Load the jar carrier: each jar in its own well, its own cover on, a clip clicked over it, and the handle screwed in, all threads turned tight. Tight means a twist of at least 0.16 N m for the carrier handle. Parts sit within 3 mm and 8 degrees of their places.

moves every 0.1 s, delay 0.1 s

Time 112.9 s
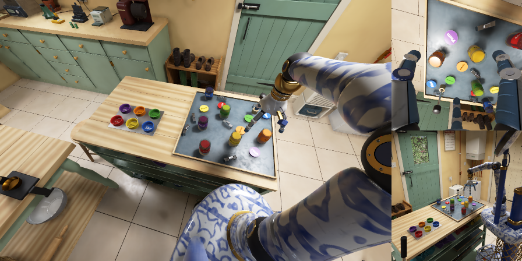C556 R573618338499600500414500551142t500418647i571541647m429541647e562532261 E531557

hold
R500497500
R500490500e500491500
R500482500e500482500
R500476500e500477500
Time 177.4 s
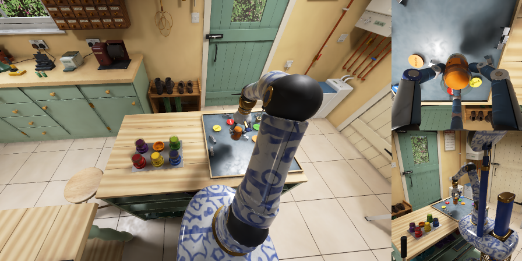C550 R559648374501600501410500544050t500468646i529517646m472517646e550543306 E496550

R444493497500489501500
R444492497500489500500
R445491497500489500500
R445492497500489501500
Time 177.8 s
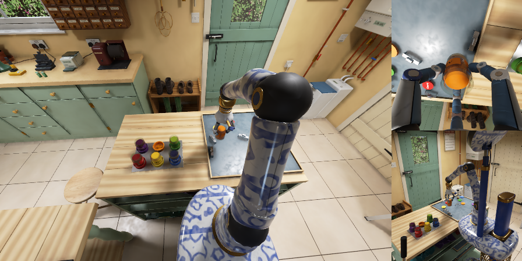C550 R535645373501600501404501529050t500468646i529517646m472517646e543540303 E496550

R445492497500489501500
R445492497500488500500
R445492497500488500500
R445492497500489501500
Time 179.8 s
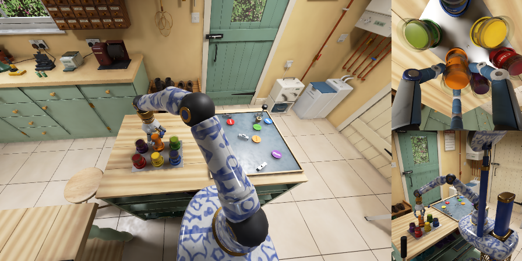C550 R446657368499600501406500466050t500468646i529517646m472517646e504562320 E496550

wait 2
Rt500515495i481487492
hold
R501498500
hold
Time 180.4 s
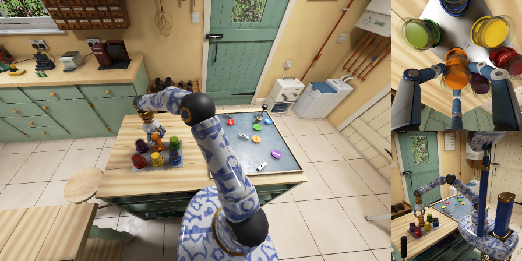C550 R446657368499600501406500466050t500468646i530516646m472517646e505562320 E496550

hold
hold
R500504500499500499500
R500509500498500498500
R500515501i480488492m519487491
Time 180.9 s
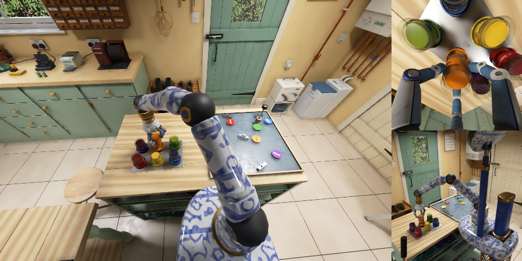C550 R446658368500600501406500466050t500468646i530516646m472517646e504563321 E496550

R500518500
R501519500
R500517500t500512496i485491494m515490494
R500510500t500504499i495497499m505497499
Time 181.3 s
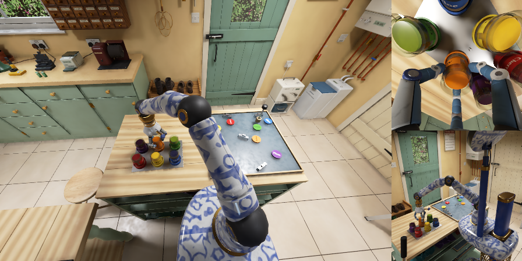C550 R446665369501600500406501466050t500467646i530516646m472516646e502567323 E496550

Rt500499500i501500500m500501500
R501501499t500499500i501501500m499501500
Rt500499500i501501500m499501500
Rt500498500i502501500m498501500
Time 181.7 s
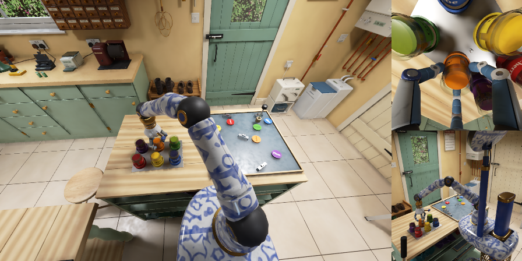C550 R446668368501600500406501466054t500465646i531517646m470517647e502568324 E496550

Rt500495500i505503500m495503500
Rt500495500i504503500m495503500
Ri502502500
hold
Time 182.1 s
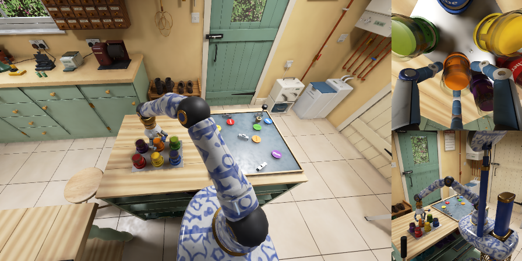C550 R446668368501600500406501466062t500461647i535519646m466520647e502568324 E496550

hold
hold
R500491500
R500483500
R500476500
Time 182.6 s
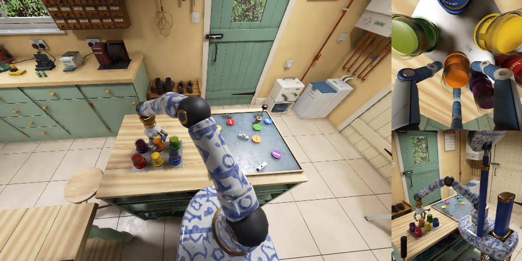C550 R446666368501600500406501466065t500460646i535520646m465521647e502567323 E496550

R502475501t500498500i502501500m498501500
R509476504
R519480507499501500500
R534486513499506500500
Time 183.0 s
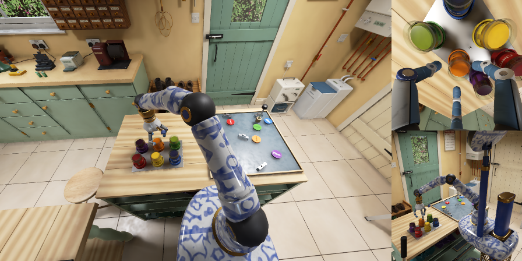C550 R448656370501600500406501466068t500458646i536521646m463521647e505563321 E496550

R546492519500511500500
R552496521500513500500
R553499521500512500500
R554502522500511500500
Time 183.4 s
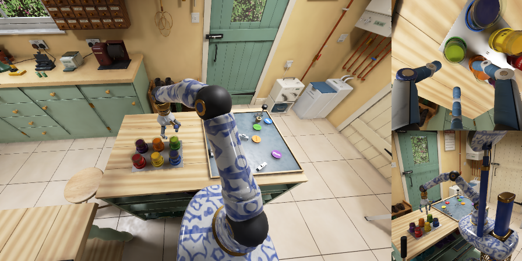C550 R467653377500600499402500481069t500458646i537521646m463521647e515558321 E496550

R554502522500511500500
R554502521500510499500
R553502521500510499500
R553502522500511500500
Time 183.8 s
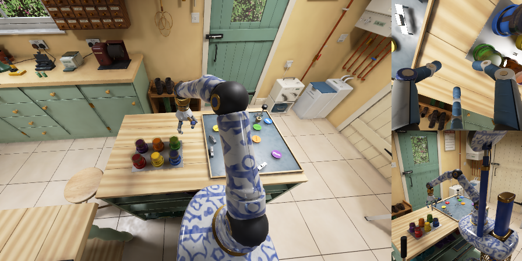C550 R490654386500600499400500496069t500458646i537521646m463521647e525556323 E496550

R554502522500511500500
R554502521500511499500
R553503521500511499500
R552505521501511500500
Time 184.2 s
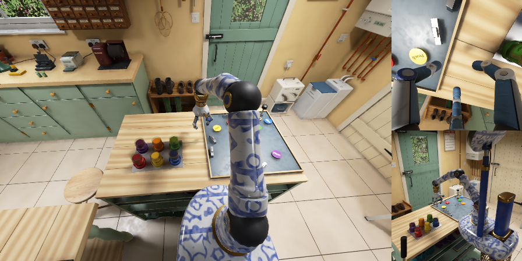C550 R513655396500600499401500513069t500458646i537521646m463521647e534557325 E496550

R552508521501512500500
R548515519500511500500
R541522516500508500500
R527524511
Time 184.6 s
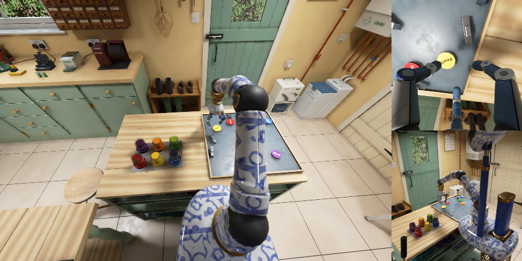C550 R534660404499600499404500529069t500458646i537521646m463521647e543563330 E496550

R514522505501501499500
R504513502
hold
R500500500
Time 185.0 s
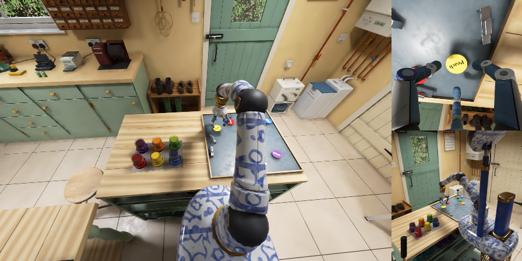C550 R540667406500600499405500530069t500458646i537521646m463521647e546569334 E496550

hold
R500501500
R501507499
R501515498
R501520499
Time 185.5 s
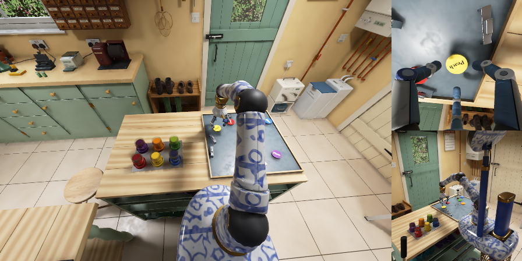C550 R540669406500600500405500530069t500458646i537521646m463521647e546569334 E496550

R500521499t500503500i498499500m502498500
R500518500t500508500i493496500m507496500
R500514500t500512500i490494500m510494500
R500507500t500511500i490494500m511494500
